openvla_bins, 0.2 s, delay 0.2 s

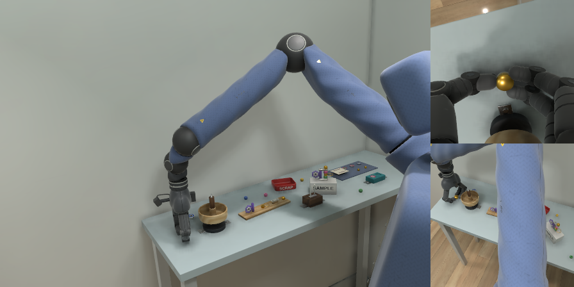R -104 308 1211, 7 95 30, -21 -28 94, 14, tips 0 -19 158, 15 18 159, -15 17 159. Camera 1505, -8 -95 -30

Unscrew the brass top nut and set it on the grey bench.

128 128 128 128 131 129 26 128 124 129 128 132 129 128 131 129
